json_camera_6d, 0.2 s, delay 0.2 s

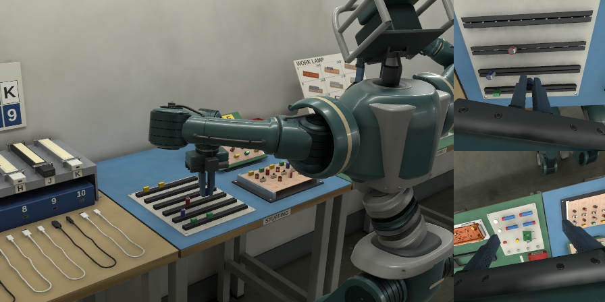R 452 -209 1725, -3 93 37, -77 21 -60, 110. L -57 113 1533, -3 93 37, 91 -12 39, 12. Base. Camera 732, 3 -93 -37
{"right": {"position": [0.452, -0.209, 1.725], "rotation": [0.636, 0.303, -0.709, -0.771, 0.210, -0.602], "gripper": 0.110}, "left": {"position": [-0.057, 0.113, 1.533], "rotation": [-0.405, -0.354, 0.843, 0.914, -0.123, 0.387], "gripper": 0.012}, "base": [0.000, 0.000, 0.000]}

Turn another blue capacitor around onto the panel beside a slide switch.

{"right": {"position": [0.453, -0.209, 1.725], "rotation": [0.636, 0.303, -0.710, -0.771, 0.209, -0.602], "gripper": 0.110}, "left": {"position": [-0.008, 0.097, 1.568], "rotation": [0.294, -0.339, 0.893, 0.955, 0.133, -0.264], "gripper": 0.010}, "base": [0.000, 0.000, 0.000]}
